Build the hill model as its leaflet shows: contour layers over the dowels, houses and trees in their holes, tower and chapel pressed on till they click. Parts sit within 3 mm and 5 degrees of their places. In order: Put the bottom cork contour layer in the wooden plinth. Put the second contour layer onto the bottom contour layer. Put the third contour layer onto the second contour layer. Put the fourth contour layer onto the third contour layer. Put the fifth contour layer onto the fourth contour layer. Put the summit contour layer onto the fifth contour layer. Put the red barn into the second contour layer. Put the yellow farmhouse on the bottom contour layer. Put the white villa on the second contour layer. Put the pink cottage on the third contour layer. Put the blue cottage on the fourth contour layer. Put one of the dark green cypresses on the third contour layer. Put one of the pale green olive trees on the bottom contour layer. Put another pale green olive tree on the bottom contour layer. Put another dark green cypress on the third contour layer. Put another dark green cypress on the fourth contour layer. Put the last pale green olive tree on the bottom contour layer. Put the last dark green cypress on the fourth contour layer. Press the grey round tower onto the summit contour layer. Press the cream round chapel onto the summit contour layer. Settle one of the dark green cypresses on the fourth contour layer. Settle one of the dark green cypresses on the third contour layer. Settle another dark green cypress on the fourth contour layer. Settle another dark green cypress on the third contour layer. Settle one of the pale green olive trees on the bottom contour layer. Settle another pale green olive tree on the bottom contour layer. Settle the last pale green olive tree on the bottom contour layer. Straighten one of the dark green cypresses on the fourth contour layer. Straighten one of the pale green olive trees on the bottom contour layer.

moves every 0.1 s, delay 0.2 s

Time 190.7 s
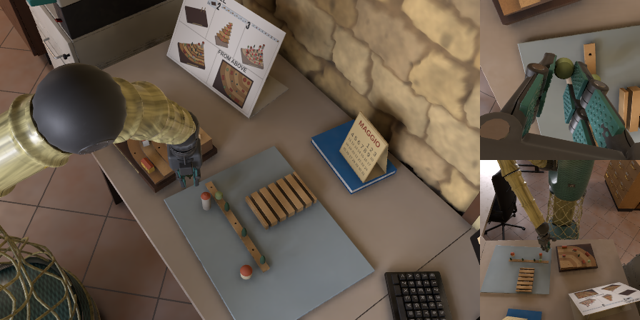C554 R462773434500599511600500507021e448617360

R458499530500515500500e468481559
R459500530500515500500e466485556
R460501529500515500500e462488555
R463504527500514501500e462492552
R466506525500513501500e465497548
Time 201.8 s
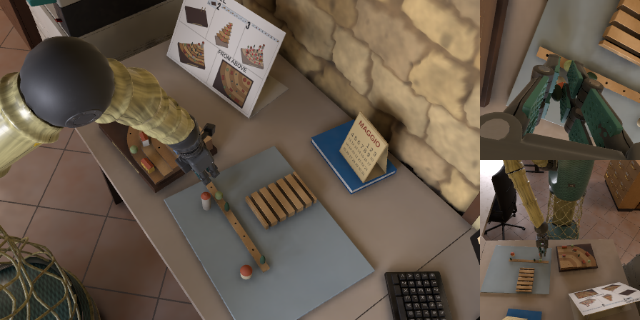C554 R474772436520597516564499423013e445614366

R464500539500504500500e480495545
R466501537500504501500
R467502536500504501500
R470505533500503500500e482502539
R473509529500503500500e483505537
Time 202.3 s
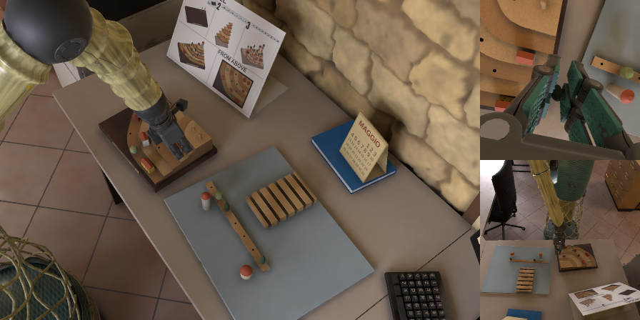C554 R455772457521597514557499418013e433611390

R477512525e486508532
R481514520500502500500e489510528
R486512516e491509523
R490509512501501500500e493506517
R494505506e496504509
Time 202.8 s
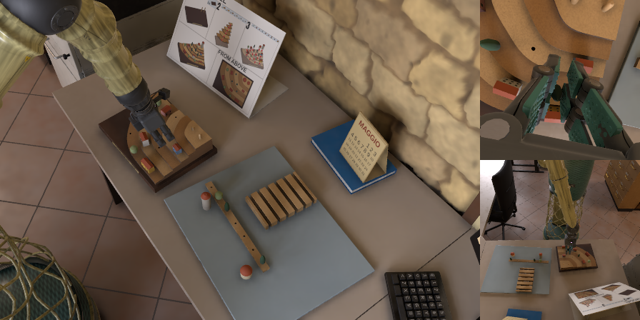C554 R443779470522597512554499416013e426616407

Re498501503
R499499500
hold
hold
R500502500
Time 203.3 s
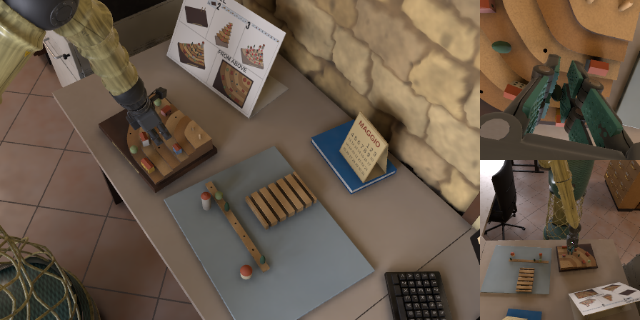C554 R441780471522597513553499415013e424616410

R501504500499500500500
R501505500
R500505501
R500505501
R500505500
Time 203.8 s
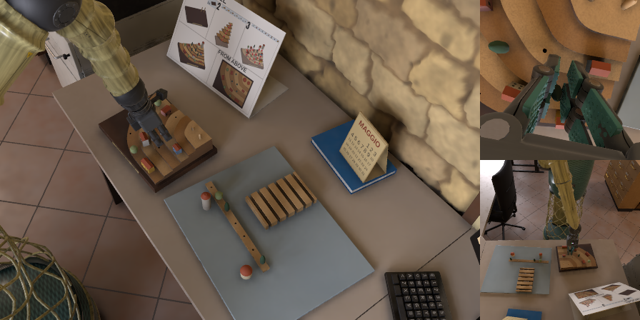C554 R441782471521597512553499415013e425618411

R500506500e501504503
R500505500e501504503
R500504500500500500510e500503503
R500502500500501500509e500502502
R500501500e500501501
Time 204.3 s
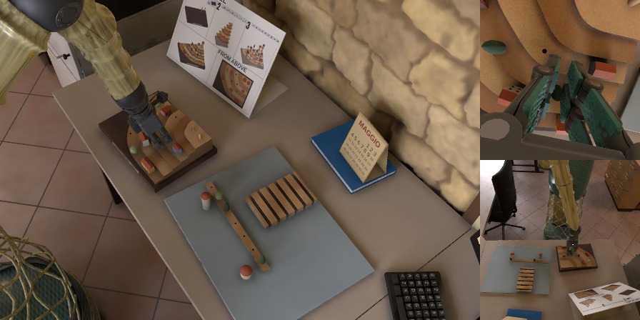C554 R441785471522597512553499415020e425620413

hold
hold
hold
hold
R500499499502500501500
